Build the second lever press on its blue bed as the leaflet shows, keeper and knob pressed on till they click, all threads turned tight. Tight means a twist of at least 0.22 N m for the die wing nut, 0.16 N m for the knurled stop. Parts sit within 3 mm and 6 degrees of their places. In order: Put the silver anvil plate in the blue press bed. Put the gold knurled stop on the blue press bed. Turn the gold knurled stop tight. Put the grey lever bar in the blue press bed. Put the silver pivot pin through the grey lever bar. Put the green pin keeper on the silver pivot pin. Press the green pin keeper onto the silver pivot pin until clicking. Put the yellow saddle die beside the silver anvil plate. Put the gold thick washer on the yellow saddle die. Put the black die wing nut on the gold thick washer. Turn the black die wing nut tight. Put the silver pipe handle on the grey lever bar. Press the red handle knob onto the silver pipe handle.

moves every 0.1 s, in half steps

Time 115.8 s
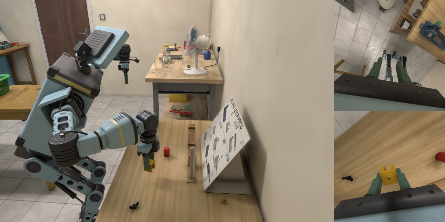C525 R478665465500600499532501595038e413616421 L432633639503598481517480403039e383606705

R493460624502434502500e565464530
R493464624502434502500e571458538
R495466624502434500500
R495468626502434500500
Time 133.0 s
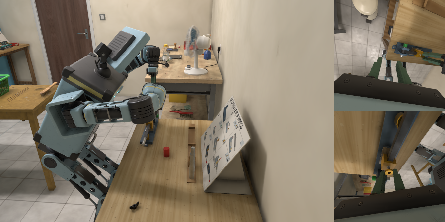C525 R472659563482589541409500459021e473600463 L479633614498598480491480402039e448606690

R498514500
R500520500
R500520500
R500514500e500498502
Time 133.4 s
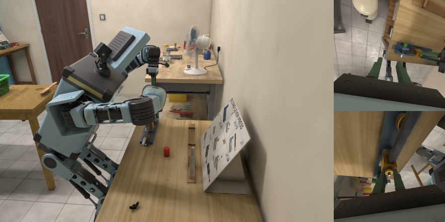C525 R472662563482589541409500459021e474602464 L479633614498598480491480402039e448606690

R500508500e500496502
hold
hold
hold
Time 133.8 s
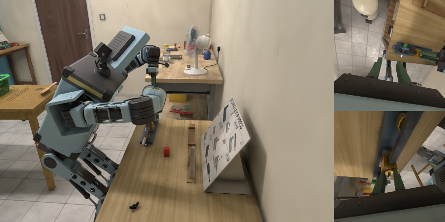C525 R472663563481589542409500459021e474601464 L479633614498598480491480402039e448606690

R500502500500500500518
hold
hold
hold
